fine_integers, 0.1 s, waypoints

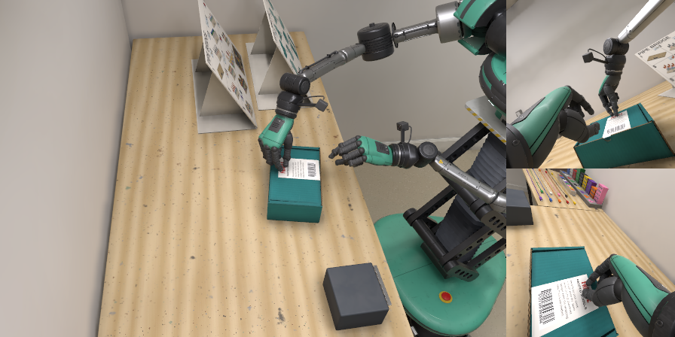R 649 -153 89, -11 22 -97, 91 42 -1, 0, tips 15 35 125, 16 57 126, 6 44 74, -10 41 66, -22 39 60. L 525 -85 135, 73 -34 -59, -59 12 -80, 9, tips 16 -30 124, 15 -63 125, 6 -44 74, -10 -40 66, -22 -39 60. Base. Camera 1058 620 1001, -26 -63 -73, -93 37 2
64865,-15273,8851,-15715,-24655,-1810,26,1517,3508,12524,1602,5700,12579,607,4369,7428,-987,4054,6615,-2168,3921,5956,52488,-8489,13506,-14743,19819,-11019,867,1551,-2974,12399,1523,-6314,12516,627,-4368,7412,-982,-4012,6589,-2158,-3878,5957,0,0,0

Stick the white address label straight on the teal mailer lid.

62831,-14745,9330,-15694,-24631,-1744,83,1471,3785,12434,1546,6060,12600,604,4363,7461,-992,4062,6657,-2140,3880,5954,55919,-5235,15435,-14749,19944,-10941,3064,1546,-1458,12403,1525,-7888,12516,620,-4377,7443,-995,-4107,6493,-2137,-3881,5967,5,0,3
